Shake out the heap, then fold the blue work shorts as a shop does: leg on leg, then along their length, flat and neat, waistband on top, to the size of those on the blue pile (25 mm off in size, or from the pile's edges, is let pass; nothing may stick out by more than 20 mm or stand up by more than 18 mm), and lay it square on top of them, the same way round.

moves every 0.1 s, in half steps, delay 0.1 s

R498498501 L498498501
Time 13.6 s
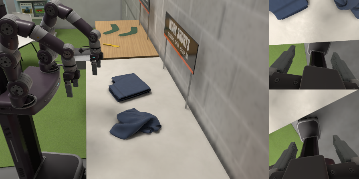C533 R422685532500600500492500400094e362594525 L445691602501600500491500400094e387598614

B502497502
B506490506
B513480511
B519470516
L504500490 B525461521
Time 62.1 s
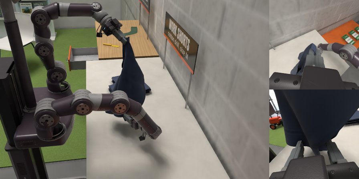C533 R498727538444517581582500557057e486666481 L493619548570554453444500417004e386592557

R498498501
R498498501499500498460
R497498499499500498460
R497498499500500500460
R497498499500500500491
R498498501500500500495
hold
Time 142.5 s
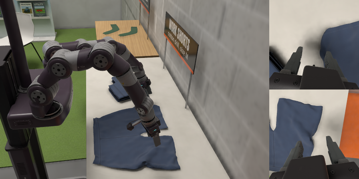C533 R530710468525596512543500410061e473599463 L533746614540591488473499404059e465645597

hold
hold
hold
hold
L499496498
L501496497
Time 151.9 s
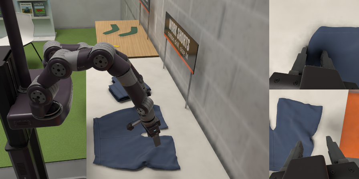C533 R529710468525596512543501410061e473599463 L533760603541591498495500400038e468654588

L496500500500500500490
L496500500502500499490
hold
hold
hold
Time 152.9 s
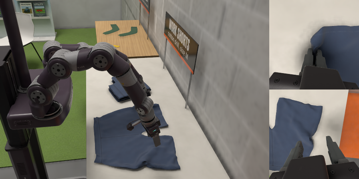C533 R529710468525596512543501410061e473599463 L533760603541591498495500400006e468654588

hold
hold
hold
hold
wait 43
L497492499
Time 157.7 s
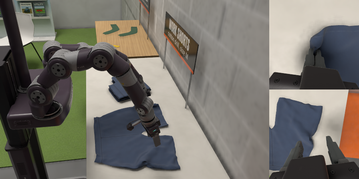C533 R529710468525596512543501410061e473599463 L533760603541591498495500400006e468654588

L497484499
L499474498
L497468497
L497466497
L496466500
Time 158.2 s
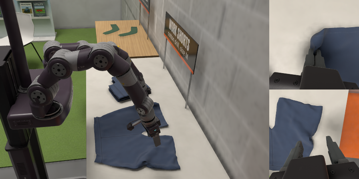C533 R530710468525596512543501410061e473599463 L534755603541591498496500400006e469649588

L496466501
L497466503
L495470504
L494476502
L496484501
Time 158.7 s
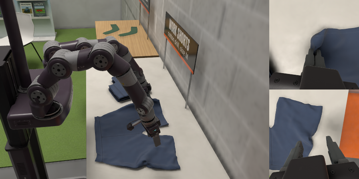C533 R530710468525596512543501410061e473599463 L533747604541591498496500400006e469641589

hold
hold
hold
hold
L499498498505494496500
L500498500510488492500
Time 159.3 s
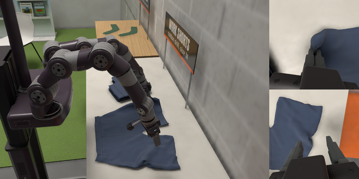C533 R530710468525596512543501410061e473599463 L534746604541591498496500400006e469639589

L501498502513486490500
L499500503515484490500
L499502503517480489500
L494502502519478488500
L491506499520478492500e472538457
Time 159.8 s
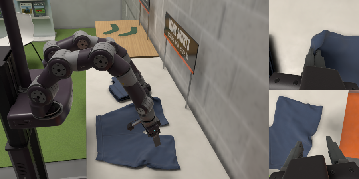C533 R530710468525596512543501410061e473599463 L535747605548586516512512401006e467641583

L492508501523478497500e488532460
Re500504500 L493514503525478503500e508532462
L494516502528478506500
L494518502529476508500
L494518500528476506500
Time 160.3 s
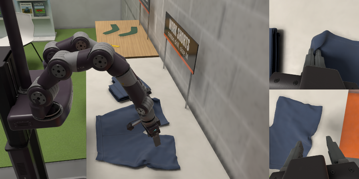C533 R530710468525596512543500410061e472600463 L534750605542579544530533411006e465649573

L494516500526480505500
L494514500521484504500
L496510500514488503503
L496504500507494501518
hold
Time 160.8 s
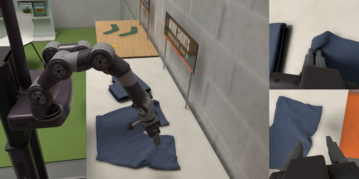C533 R530710468525596512543501410061e472600463 L533753605531572563542549424022e468661565

L496498501502500499515
L497496503
L499494503500500500511
L498492501
L498492501
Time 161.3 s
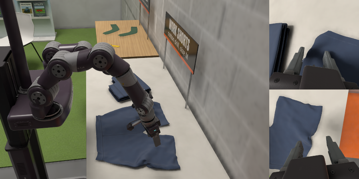C533 R530710468525596512543501410061e472600463 L533753606530571563542550424050e468662565

L494486496496502500500
L489478489488502503504
L488466481481504506500
L486460476475506508500
L482452471471506507500
